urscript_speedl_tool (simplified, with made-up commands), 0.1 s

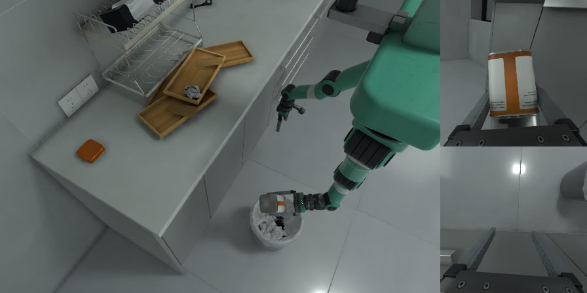R 298 1237 959, 0 100 0, -55 0 -83, 80. L 180 1153 467, -99 14 2, -3 -32 95, 73. Base. Camera 1672, -2 83 55, 100 3 0

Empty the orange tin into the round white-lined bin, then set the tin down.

right: speedl(in_tool([0.000, 0.000, 0.000, 0.00, 0.00, 0.00]), a=5)
right: rq_move(0)
left: speedl(in_tool([-0.134, -0.037, -0.001, 0.10, -0.54, 0.00]), a=5)
left: rq_move(52)
set_base([0.000, 0.000, 0.00])
